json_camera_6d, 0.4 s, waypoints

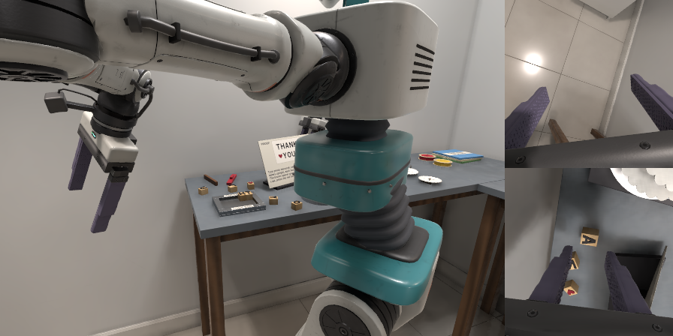R 221 -63 1229, -31 93 18, 44 31 -85, 46. L -319 69 529, -45 82 34, -66 -57 50, 115. Base. Camera 1174, -1 -96 -29
{"right": {"position": [0.221, -0.063, 1.229], "rotation": [0.846, 0.181, 0.501, 0.435, 0.308, -0.846], "gripper": 0.046}, "left": {"position": [-0.319, 0.069, 0.529], "rotation": [-0.603, 0.001, -0.798, -0.657, -0.567, 0.496], "gripper": 0.115}, "base": [0.000, 0.000, 0.000]}

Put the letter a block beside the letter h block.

{"right": {"position": [0.219, -0.018, 1.246], "rotation": [0.846, 0.180, 0.501, 0.436, 0.307, -0.846], "gripper": 0.046}, "left": {"position": [-0.319, 0.069, 0.529], "rotation": [-0.603, 0.001, -0.798, -0.657, -0.567, 0.496], "gripper": 0.115}, "base": [0.000, 0.000, 0.000]}
